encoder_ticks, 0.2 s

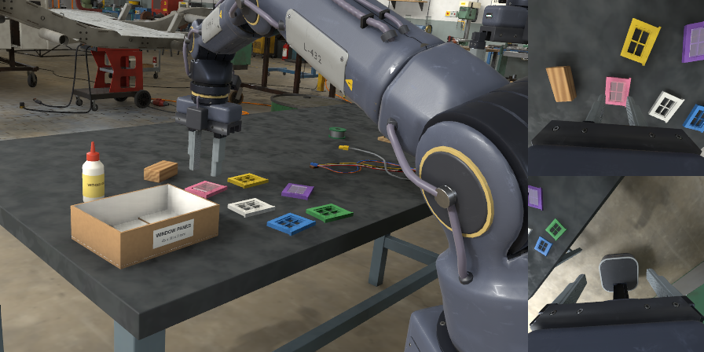R joints -36 34 -2 82 -16 76 40, 445 3 238, 0 0 -100, 0 -100 0, 110. L joints 21 60 2 39 -21 72 -49, 636 444 49, 4 1 -100, -54 -84 -3, 37. Torso joints 534. Camera -308 419 328, 95 -8 -29, -6 -100 8
1633,2433,2025,2985,1869,2914,2504,110,2288,2735,2070,2487,1804,2870,1496,37,534

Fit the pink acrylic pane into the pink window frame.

1633,2433,2025,2984,1869,2914,2504,110,2318,2708,2102,2533,1837,2819,1480,41,534
